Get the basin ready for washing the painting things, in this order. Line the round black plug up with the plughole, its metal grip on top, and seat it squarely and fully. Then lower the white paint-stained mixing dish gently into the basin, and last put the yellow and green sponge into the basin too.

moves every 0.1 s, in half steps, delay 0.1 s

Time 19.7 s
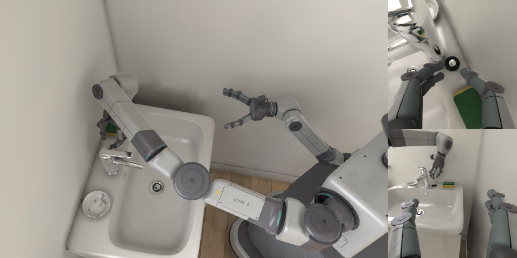C561 R551736400400507502502496600126t500425646i512574647m488574647e684777357 L444747368473588460417500556030t500524646i512477647m488477647e515697314

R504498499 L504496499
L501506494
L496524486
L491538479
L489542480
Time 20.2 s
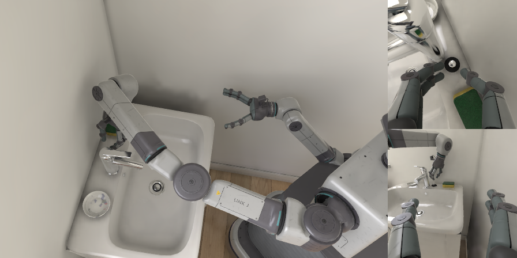C561 R551736400400507502502496600126t500425646i512574647m488574647e684777357 L443748368473588460417500556030t500524646i512477647m488477647e515698314

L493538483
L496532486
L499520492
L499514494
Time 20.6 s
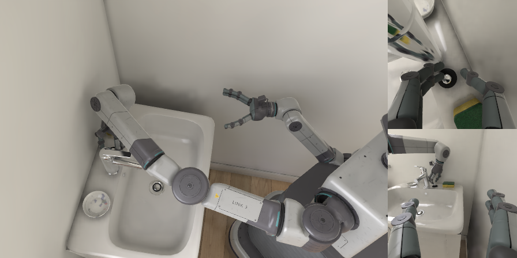C561 R551736400400507502502496600126t500425646i512574647m488574647e684777357 L441757364473588460417500556030t500524646i512477647m488477646e515701312

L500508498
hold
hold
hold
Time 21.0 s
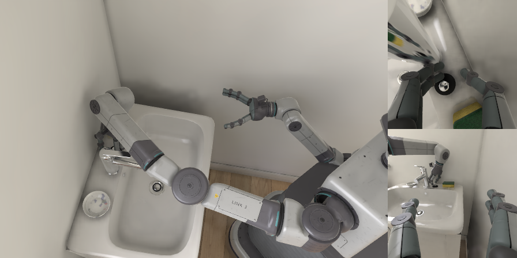C561 R551736400400507502502496600126t500425646i512574647m488574647e684777357 L440760363473588460417500556030t500524646i512477647m488477647e515702312

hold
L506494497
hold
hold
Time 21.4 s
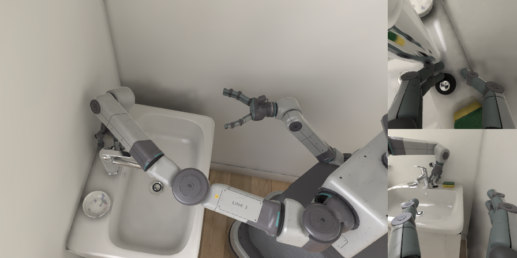C561 R551736400400507502502496600126t500425646i512574647m488574647e684777357 L440759363473588460417500556030t500524646i512477647m488477647e515702312

hold
L506482499
L508468501
L519468507502506500500
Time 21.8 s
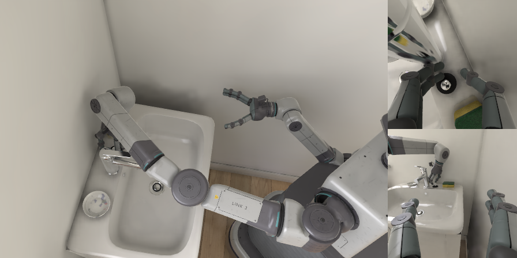C561 R551736400400507502502496600126t500425646i512574647m488574647e684777357 L441757363473588460417500556030t500524646i512477647m488477647e514702311

L532482513504512497500
L535498517504514497500
L529510516504512497500
L517518507502508498500
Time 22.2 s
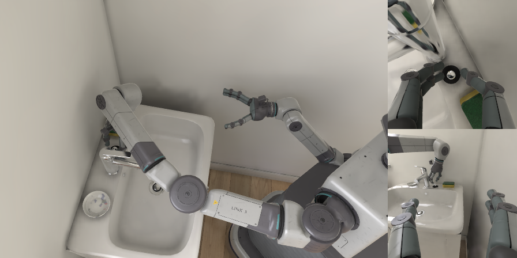C561 R551736400400507502502496600126t500425646i512574647m488574647e684777357 L446755366471589464422500562030t500524646i512477647m488477647e513702307

L508520501
L504514499
hold
hold
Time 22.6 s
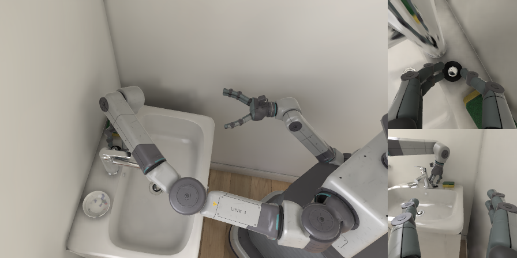C561 R551736400400507502502496600126t500425646i512574647m488574647e684777357 L447759367471589465423500564030t500524646i512477647m488477647e513704306

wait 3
L500496498
hold
hold
L504496499
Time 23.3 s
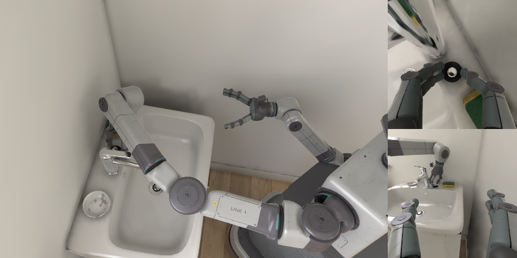C561 R551736400400507502502496600126t500425646i512574647m488574647e684777357 L447759367471589465423500564030t500524646i512477647m488477647e513704306

hold
L504498499t500497500i500503500m500503500
L504500499t500497499i500503499m500503499
L504502499t500492497i500506498m500506498
L504500499t500495500i500505500m500504500
L504498499m500503501
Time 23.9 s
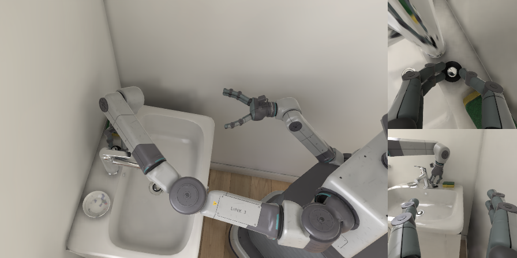C561 R551736400400507502502496600126t500425646i512574647m488574647e684777357 L447760367471589465423500564025t500521645i512479646m488479646e513704306

Lt500498501i500503501m500503501
Lt500496500i500504500m500504500
Lt500495500i500505500m500505500
Lt500501500i500501500m500505500
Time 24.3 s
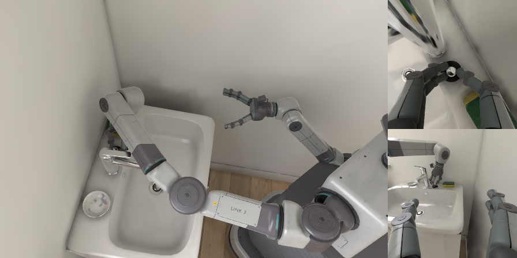C561 R551736400400507502502496600126t500425646i512574647m488574647e684777357 L447760367471589465423500564014t500516645i512484647m488484647e513704306

Lt500497499i500503499m500503499
Lt500490496i500508497m500507497
Lt500484493i500511495m500510495
Lt500488495i500508497m500507497
hold
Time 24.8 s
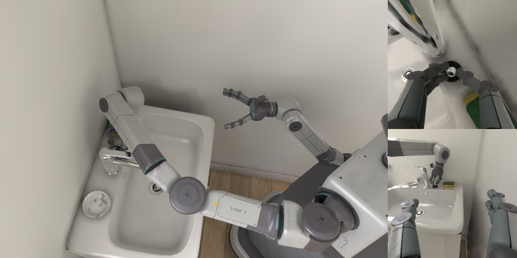C561 R551736400400507502502496600126t500425646i512574647m488574647e684777357 L447760367471589465423500564012t500515645i512486647m488486646e513704306

Lt500490496
hold
hold
L508478501500502502500
L518464501500504502500
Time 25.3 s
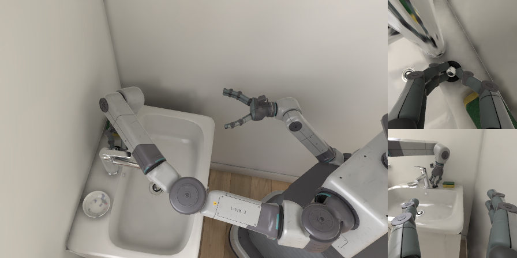C561 R551736400400507502502496600126t500425646i512574647m488574647e684777357 L447760367471589465423500564011t500515645i512486646m488486646e513704306

L541470506500516500500
L564490510500530500500
L580506508500538500500
L583514503500538500500t500489495i500509497m500508497
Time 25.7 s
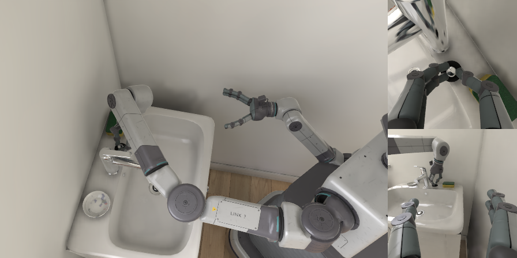C561 R551736400400507502502496600126t500425646i512574647m488574647e684777357 L452756368468589468429500570011t500515645i512486646m488486646e511704299

L584520493500538500500t500487495m500509497
L582524481500538498500t500489495m500508497
L575522464500538498500t500488495i500510496m500509497
L569520451500538498500t500486494i500511495m500510496
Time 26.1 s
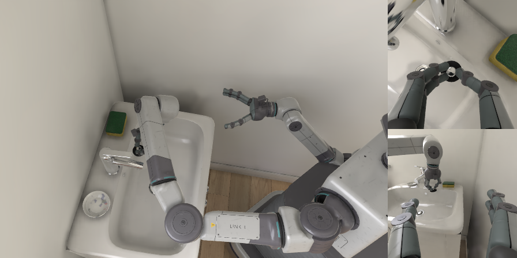C561 R551736400400507502502496600126t500425646i512574647m488574647e684777358 L471761368459589480455499589011t500514645i512486647m488486646e510707286

L566516441500538500500i500512495m500511495
L563514437500540500500t500487494i500510496m500510496
L563514437500540500500t500490496i500508498m500507498
L563514437498538498500i500508497
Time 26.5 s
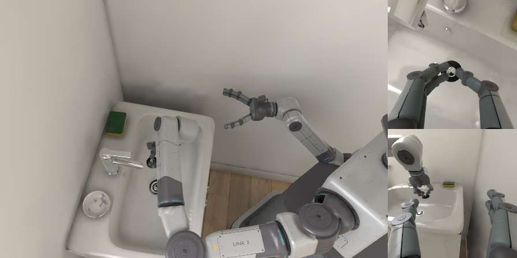C561 R551736400400507502502496600126t500425646i512574647m488574647e684777358 L484765356455589492481499598011t500514645i512486646m488486646e511705267

L561512440498536498500
L558512442500536498500t500489496m500508497
L547510452500530500500t500489495i500510496m500509496
L531504467500520500500
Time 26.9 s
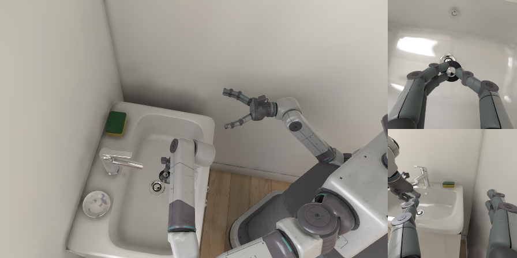C561 R551736400400507502502496600126t500425646i512574647m488574647e684777358 L497769344455589504509500600011t500514645i512486646m488486646e516700249

L518500485
L507498495t500490496i500508497m500507498
hold
hold
